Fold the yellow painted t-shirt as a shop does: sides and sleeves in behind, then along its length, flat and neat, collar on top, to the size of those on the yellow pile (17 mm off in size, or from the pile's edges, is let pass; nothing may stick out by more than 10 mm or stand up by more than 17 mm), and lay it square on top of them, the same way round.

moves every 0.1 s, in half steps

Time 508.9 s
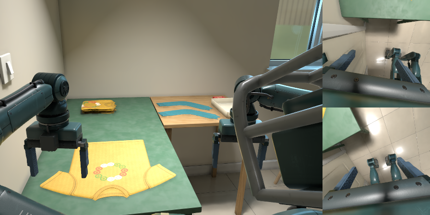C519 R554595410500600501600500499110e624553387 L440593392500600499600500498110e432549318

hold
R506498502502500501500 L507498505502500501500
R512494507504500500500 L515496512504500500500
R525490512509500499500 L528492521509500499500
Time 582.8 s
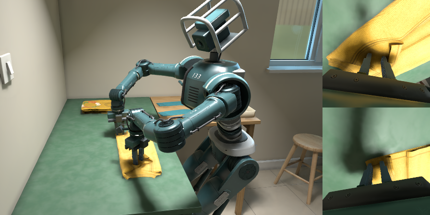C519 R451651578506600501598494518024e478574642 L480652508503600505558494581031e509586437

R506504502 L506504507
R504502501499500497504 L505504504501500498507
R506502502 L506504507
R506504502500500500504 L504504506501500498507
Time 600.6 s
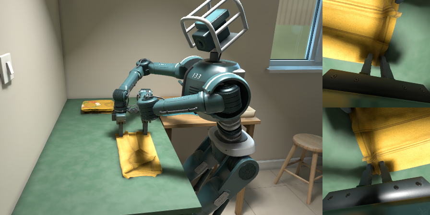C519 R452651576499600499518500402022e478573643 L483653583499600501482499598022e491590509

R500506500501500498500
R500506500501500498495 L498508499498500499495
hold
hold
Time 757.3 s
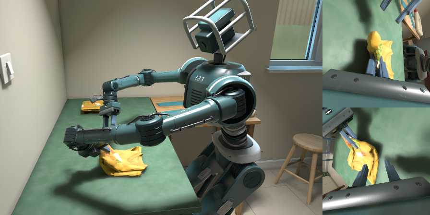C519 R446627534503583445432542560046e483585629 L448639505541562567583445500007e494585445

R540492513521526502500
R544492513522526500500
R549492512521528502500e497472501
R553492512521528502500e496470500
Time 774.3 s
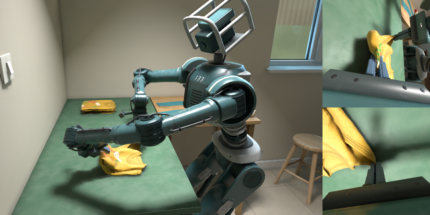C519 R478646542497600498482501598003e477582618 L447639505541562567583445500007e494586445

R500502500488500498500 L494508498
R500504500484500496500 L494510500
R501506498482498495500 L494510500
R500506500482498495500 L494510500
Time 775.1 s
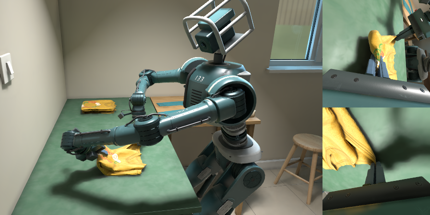C519 R478647542504597474482526595003e484586630 L445643505541561567583444500007e492588451

R500506500482500495500 L498500499500498500527
R500504500484500496500
R500502500486500497500 L499498497500500500511
R500502500491500496500 L496494494
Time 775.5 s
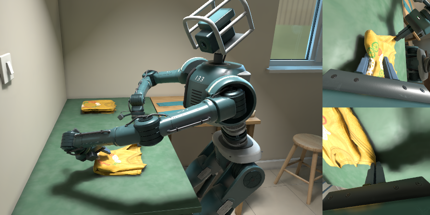C519 R478648542507593463483538591003e489587635 L445643505541561568583444501037e493588451

R500502500494500498500 L491490490
L487484484
L484478479
L481472476
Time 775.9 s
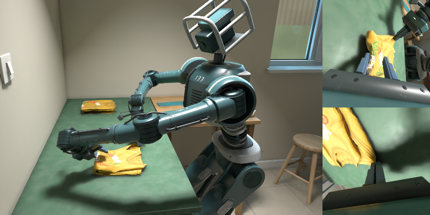C519 R478649542508592461483540590003e490588636 L442639502541561568583444501037e492587453

L483470472
L483468472
L485468473
L489474479499500504500
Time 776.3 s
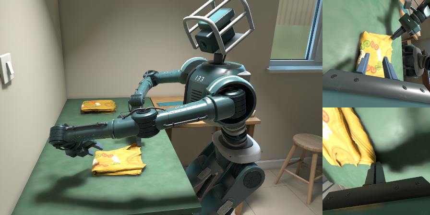C519 R478649542508592461483540590003e490588636 L439633496541561568583444501037e490584458

L494482483495498509500
L496490488493498512500
L498496495492498514500
L504500501492496516500e518478441
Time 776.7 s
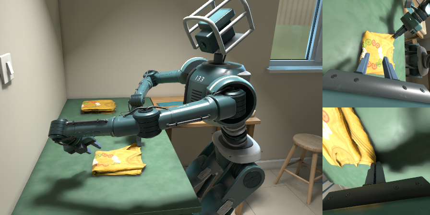C519 R478649542508592461483540590003e490588636 L437630493535567565587451504037e492581449

L512500502494496517500
R501500498 L520500503494496517500
L526500506494498517500
L533502508492498516500
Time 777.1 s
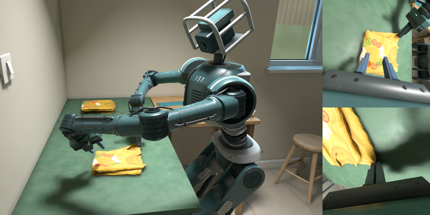C519 R478649541508592461483540590003e489588636 L441630494524575562592463509037e498576435

L541500511492496516500
L548500514494496517500e534478449
L553500518494498515500e537476454
L560500523494498515500e533478459
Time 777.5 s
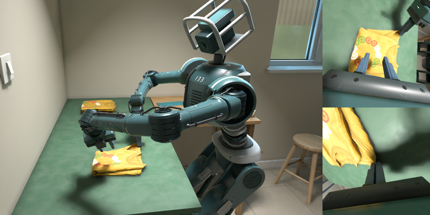C519 R478649541508592461483540590003e489588636 L451631497513580558596475513037e505572424

L565500525492498516500
L573502528492498516500
L576500531494498515500
L577502534495498513500
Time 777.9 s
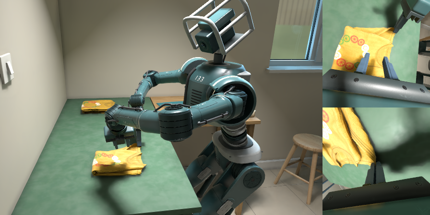C519 R478649541508592461483540590003e489588636 L466631503501584554598488516037e512567417

L573502532493498512500e512472492
L565500531494498510500e505470498
L556500528495498509500e499478502
L543502521498500506500e499486502
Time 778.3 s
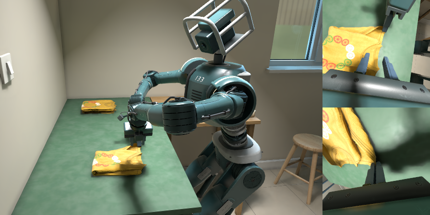C519 R478649541508592461483540590003e489588636 L480631510493586550598498518037e514562417

L530500516499500504500e496490505
L516500508
hold
L502502501500500500500
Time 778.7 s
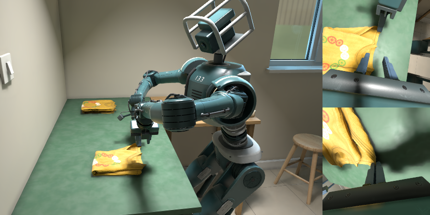C519 R478649541508592461483540590003e489588636 L484631512491587549598500519037e513561417

hold
L500500500
hold
hold
L498506506
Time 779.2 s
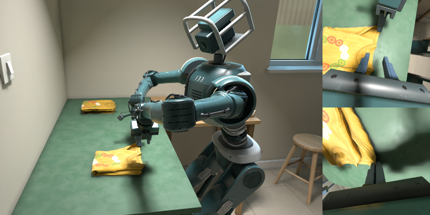C519 R478649541508592461483540590003e489588636 L484631512491587549598500519037e513561417

L498512512
L495520519
L493524523500500500503
L493528525
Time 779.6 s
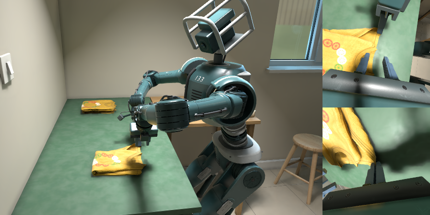C519 R478649541508592461483540590003e489588636 L483635516491587549598500518040e509563421

L493528523
L495528524
L493530523
L494530521
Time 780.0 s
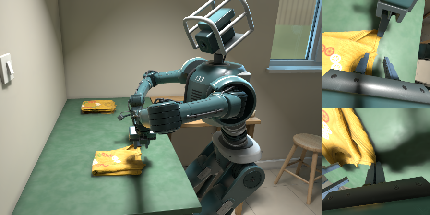C519 R478649541508592461483540590003e489588636 L481642522491587549598500518040e504567426

L494530521
L495530519
L493530519
L494526515
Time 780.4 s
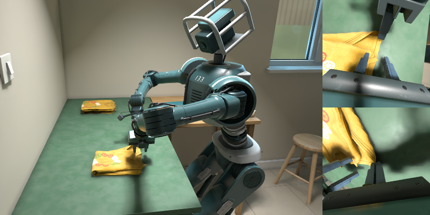C519 R478649541508592461483540590003e489588636 L480648526491587549598500518040e501571430

L496518509e491504512
L499508504
L499502502
hold
hold
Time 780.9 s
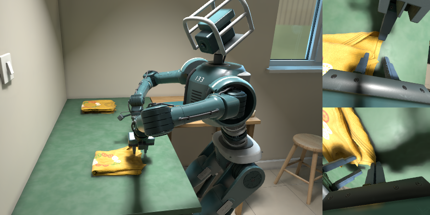C519 R478649541508592461483540590003e489588636 L480650527491587549598500518040e499572432

L500502500500500500497
L498504499
L498504499500500500496
hold
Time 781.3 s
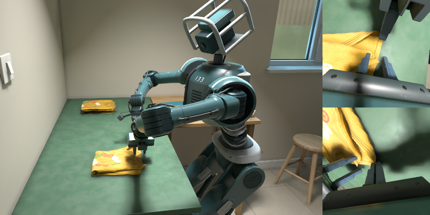C519 R478649541508592461483540590003e489588636 L480651527491587549598500518033e499572432

hold
L502500501500500500496
hold
L500500500500500500497
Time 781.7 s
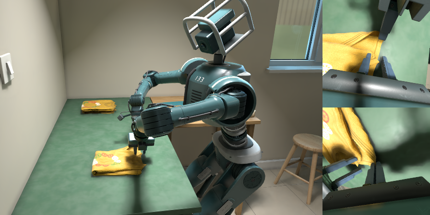C519 R478649541508592461483540590003e489588636 L480651527491587549598500518027e499572432

hold
L500500500500500500494
hold
hold
hold
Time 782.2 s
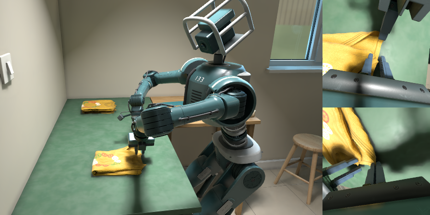C519 R478649541508592461483540590003e489588636 L480651527491587549598500518020e499572432

L500500500500500500497
L500500500500500500508
hold
hold
L500500500500500500496
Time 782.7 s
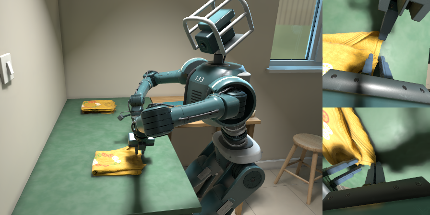C519 R478649541508592461483540590003e489588636 L480651527491587549598500518018e499572432

hold
hold
hold
L500500500500500500496
hold
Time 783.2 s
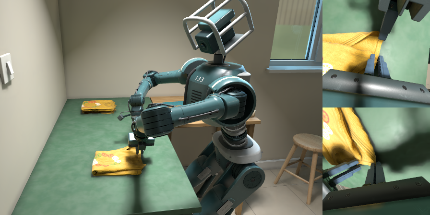C519 R478649541508592461483540590003e489588636 L480651527491587549598500518011e499572432

hold
hold
L500500500500500500496
hold
L500500500500500500504
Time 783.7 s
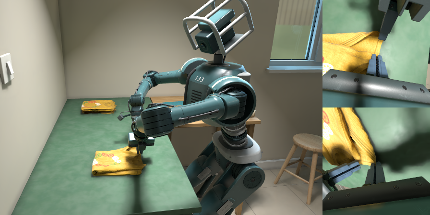C519 R478649541508592461483540590003e489588636 L480651527491587549598500518004e499572432

hold
L500500500500500500497
hold
hold
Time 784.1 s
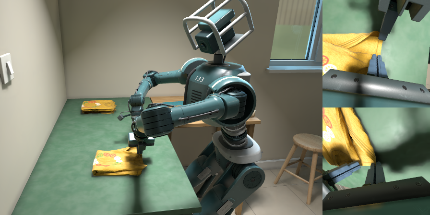C519 R478649541508592461483540590003e489588636 L480650527491586549598500518002e499572432

hold
L500502500500500500497
hold
hold
L500500500500500500504
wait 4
L501494498501500498500
L499486497
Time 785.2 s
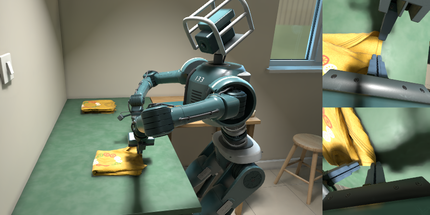C519 R478649541508592461483540590003e489588636 L480650526491586550598499518002e499572432

L497478497503500497500
L498472495504502495500
L497470492504502495500
L495472490504502495500
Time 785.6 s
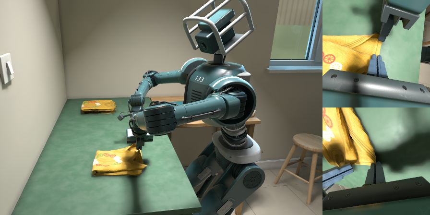C519 R478649541508592461483540590003e489588636 L479644525494585552598496518002e501570430

L495474490507502494500
L494474487507502494500
L494476483505502493500
L493478480505502491500
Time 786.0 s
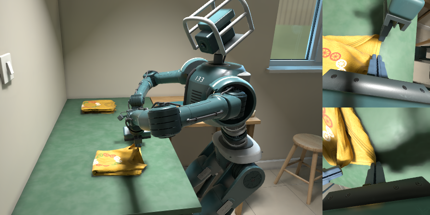C519 R478649541508592461483540590003e489588636 L478638522499583556598490516002e504569425

L494480483505504491500
L493482480505504491500
L493482478507502492500
L491482477507502492500
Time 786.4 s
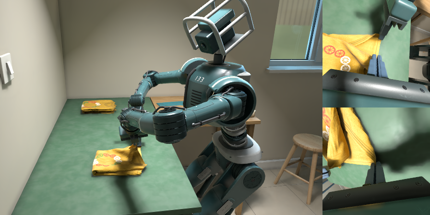C519 R478649541508592461483540590003e489588636 L476634517506580560598483513002e508571421

L491486477507502492500e515500484
L493488480507502492500e514504486
L494490483507502494500
L496494488
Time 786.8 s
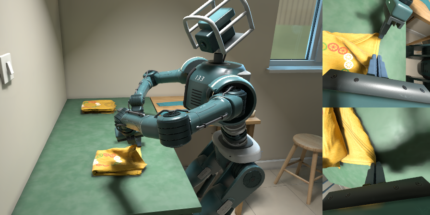C519 R478649541508592461483540590003e489588636 L475632513510577563597478511002e511572419

L498498493
hold
L500500500
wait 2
R500496500 L500498496
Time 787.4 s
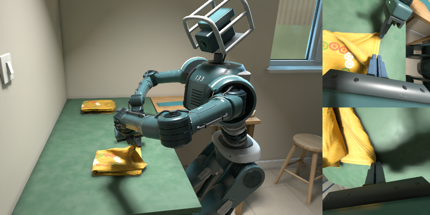C519 R478649541508592461483540590003e489588636 L475632513510577563597478511002e511573418

R501492498 L499494491
R501486496 L499492487503500499500
R502482494 L499490485
R501480492 L500490483
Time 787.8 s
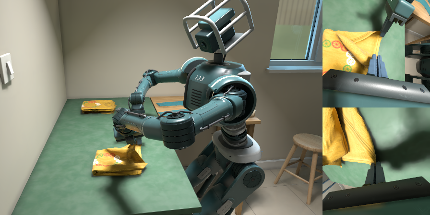C519 R479645541508592461483540590003e489587636 L475630510511576564597477510002e513573416

R502478490499500502500 L500492483
R502480488 L498494482503500499500
R503484486497502501500 L499494480
R502486484497502501500 L499494480
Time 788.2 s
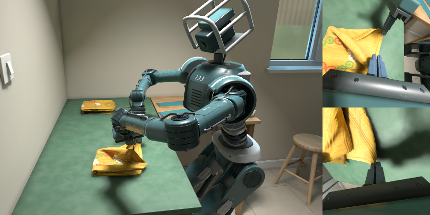C519 R479642538506591460484541590003e488586635 L474628505511575565597477510002e516573414

R503486480497500503500 L498494482502500501500
R502488477 L498496484
R503490475497500503500 L499500487
R503490475497502503500 L500500494
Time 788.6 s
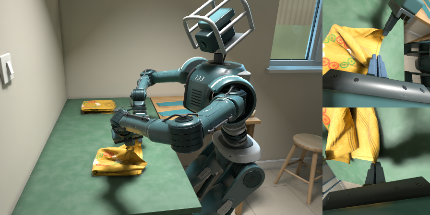C519 R480639533504591458483542589003e485586632 L474628502511575566597477510002e518573412

R505492476497502503500
R503496475497500503500e487498482
R503500475497500503500
R502502477497500503500
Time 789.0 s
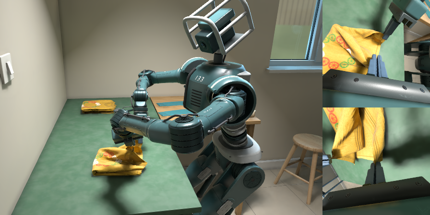C519 R481638528502590456482543588003e483586628 L474628502511575566597477510002e518573412

R504504478497502503500
R504508478496502505500
R502510477
R502512477499500504500
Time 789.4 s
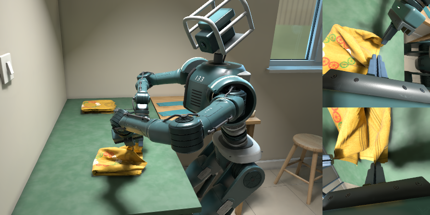C519 R481640523499589454482545588003e481588624 L474628503511575566597477510002e518573412

R502512479499500504500
R501514481497500503500
R500514483
R501518485499502502500
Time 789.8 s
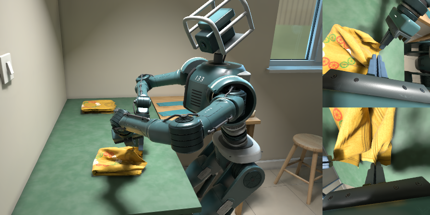C519 R481643519497588453481546587003e480591621 L474628503511575566597477510002e518573412

R501520485
R501518487501500503500
R501516492
R502512494
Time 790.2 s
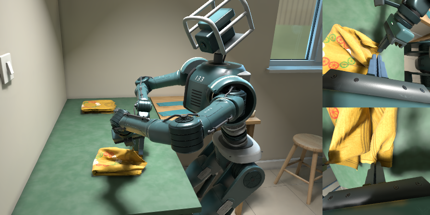C519 R482647517496589454481545587003e480593617 L474628502511575566597477510002e518573412

R501510496
R499504497
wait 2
R500500500
hold
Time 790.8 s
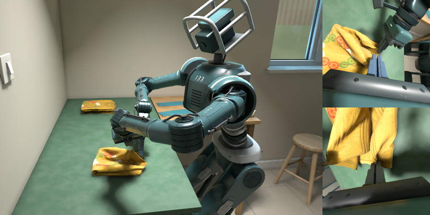C519 R482648516496589454481545587003e480594617 L474628503511575566597477510002e518573412

R502500501501500496500
R504502501501498492500
R506502502502496488500e496492499
R505502504501496485500 Le501492498
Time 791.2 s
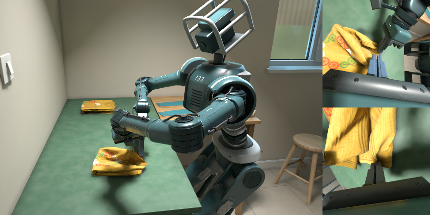C519 R482648517501589455482545588003e479593617 L474628503511575566597477510002e518573412

R507502503502496484500
R507502505502498484500 L500500500
R507502503504496484500
R506504502503496486500
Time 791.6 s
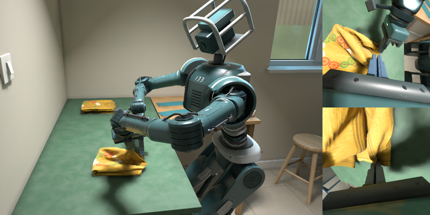C519 R484649517513589457485545588003e479593616 L474628502511575566597477510002e518572412

R506502502502496488500
R506502502502498490500
R504500501500500494500
hold
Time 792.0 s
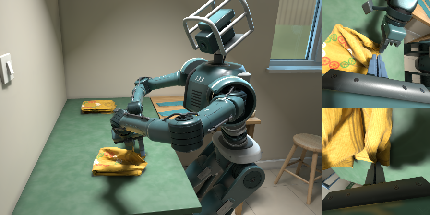C519 R485649518520588458487545588003e479594616 L474628502511575566597477510002e518572412

hold
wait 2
R499496502
R499490504501498498500
R498482506501498496500
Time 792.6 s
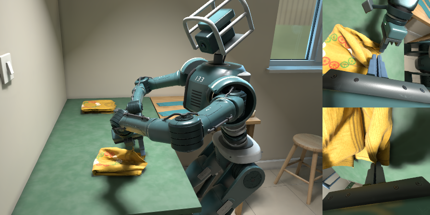C519 R485648518521588458487545588003e479593616 L474628502511575566597477510002e518572412

R498478506
R498476506501500496500e497482503
R499474504501500496500
R499476502502498494500
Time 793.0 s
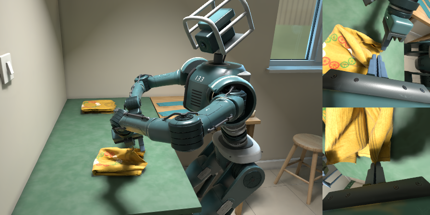C519 R484643519523588459488544589003e478590617 L474628502511575566597477510002e518572412

R498478499504498495500
R499476497504498495500
R501476496504498495500
R500478494502498494500
